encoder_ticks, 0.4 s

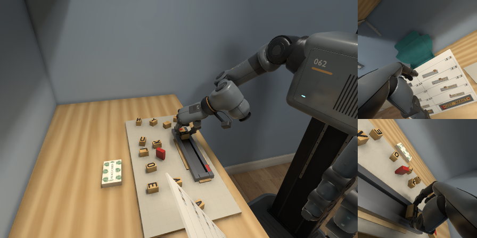R joints 6 51 -35 136 -3 -110 66, 436 -289 55, -8 -33 -94, 88 -46 8, 14, tips 16 25 123, 25 66 124, 6 45 64, -14 43 56. L joints 60 71 -27 122 71 -97 55, 558 210 340, 0 0 -100, -100 0 0, 96, tips 17 13 122, 29 -106 123, 6 -107 125, -18 -107 121. Torso joints 595. Base. Camera 794 233 509, -45 -72 -53, -86 51 4
2114,2624,1646,3593,2019,798,2797,14,16,25,123,25,66,124,6,45,64,-14,43,56,2733,2858,1738,3431,2854,949,2677,96,17,13,122,29,-106,123,6,-107,125,-18,-107,121,595,0,0,2048

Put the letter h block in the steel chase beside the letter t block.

2095,2630,1647,3589,2010,822,2805,0,17,28,123,25,64,124,6,45,63,-13,43,56,2733,2858,1738,3431,2853,949,2678,96,17,13,122,29,-106,123,6,-107,125,-18,-107,121,595,0,0,2048
